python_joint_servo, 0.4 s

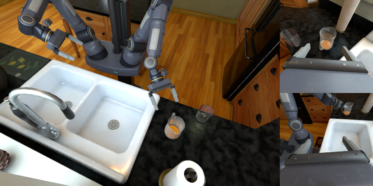R joints -15 13 -3 92 38 81 87, 394 -30 292, -17 81 -56, 98 17 -4, 110. L joints 36 8 15 117 59 -31 116, 484 487 148, 64 57 -51, 67 -75 1, 110. Torso joints 518. Camera 908 455 779, -57 -15 -81, -28 96 2
right.servo_j([-0.261, 0.226, -0.058, 1.603, 0.659, 1.414, 1.515])
right.gripper.move(0.110)
left.servo_j([0.622, 0.136, 0.264, 2.049, 1.033, -0.546, 2.030])
left.gripper.move(0.110)
torso.move(0.518)

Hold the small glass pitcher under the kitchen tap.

right.servo_j([-0.262, 0.225, -0.058, 1.603, 0.659, 1.416, 1.515])
left.servo_j([0.599, 0.205, 0.263, 1.985, 1.089, -0.579, 1.980])
